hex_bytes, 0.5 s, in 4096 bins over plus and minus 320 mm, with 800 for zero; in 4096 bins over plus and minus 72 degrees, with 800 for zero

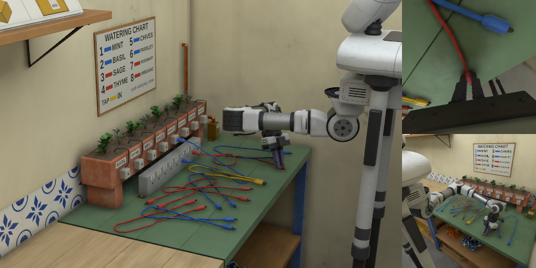R 324 912 2275, 19 94 -29, 82 1 57, 12. Base. Camera 928, 0 33 95, 100 -1 0

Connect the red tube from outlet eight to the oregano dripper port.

77F7D563277E7F5693FFF800800800
